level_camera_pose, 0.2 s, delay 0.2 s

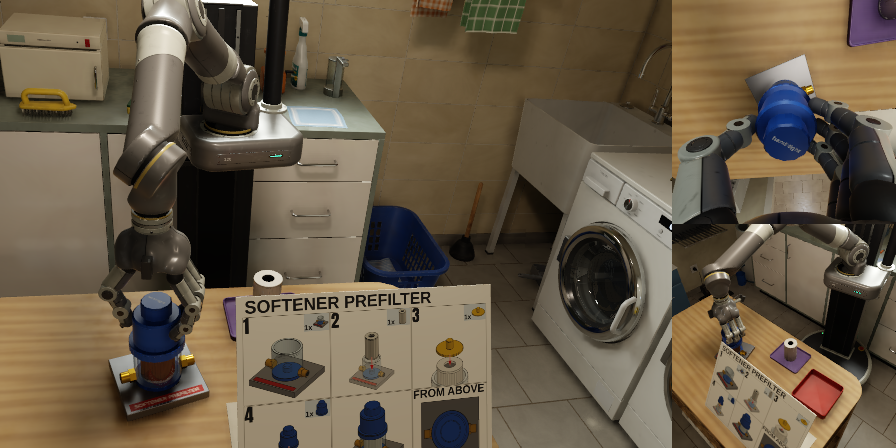R -217 664 790, 0 100 -1, 100 0 10, 70, tips 0 -45 176, 30 40 178, 0 49 178, -30 37 177. Camera 814, 6 49 87, 99 -13 0
R446666447500600499600500510070t500500500i500500500m500500500r500500500

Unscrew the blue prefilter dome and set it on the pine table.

R446666447500600500563500577056t500524494i500489498m500480497r500493499
